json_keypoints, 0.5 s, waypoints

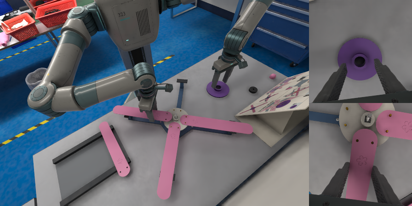R 532 -101 81, 0 0 -100, 81 -59 0, 52. L 501 308 53, -1 0 -100, 7 -100 0, 66. Base. Camera 887 -167 680, -56 13 -82, 39 91 -12
{"right": {"points": [532.1, -100.9, 201.4, 503.1, -80.0, 81.3, 561.1, -122.3, 81.4]}, "left": {"points": [501.4, 308.0, 173.3, 503.5, 265.0, 53.3, 497.6, 350.8, 53.3]}, "base": [0.0, 0.0, 0.000]}

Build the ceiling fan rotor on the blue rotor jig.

{"right": {"points": [531.5, -100.6, 191.7, 506.6, -82.6, 71.7, 556.6, -119.0, 71.8]}, "left": {"points": [501.4, 307.9, 173.4, 503.5, 264.8, 53.4, 497.7, 350.7, 53.3]}}
